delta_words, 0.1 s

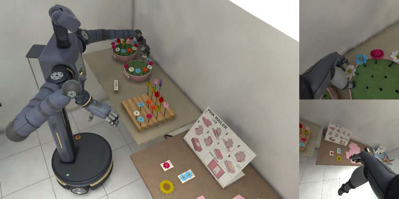R -154 824 687, 0 100 0, 100 0 0, 96, tips 15 -12 123, 21 106 124, 4 106 125, -13 107 122, -28 104 102. L 34 1214 1788, -15 95 -26, -85 -26 -46, 39, tips 15 -10 125, 15 -83 126, 7 -44 72, -10 -41 61, -22 -39 57. Base. Camera 1321, 5 70 71, 100 -7 0

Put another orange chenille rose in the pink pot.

R right 0t500500500 L right 1 up 3 away 1 open 1t500500500i500500500m500500502r500500501l501500502 B500500500
